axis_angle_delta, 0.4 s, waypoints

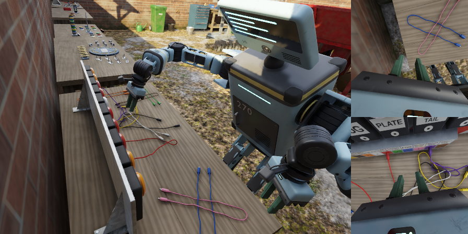R 561 -375 160, 36 4 -93, 11 -99 0, 32. L 388 321 229, 8 -3 -100, -43 -90 -1, 32. Base. Camera 786 432 686, -44 -70 -57, -88 47 9

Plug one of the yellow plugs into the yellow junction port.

right position: -0.7 -5.8 -6.1; rotation: -0.19 0.81 0.56 2.0
left position: 0.0 0.0 -0.1; rotation: 0.42 0.91 0.02 0.1
base: 0.0 0.0 0.0
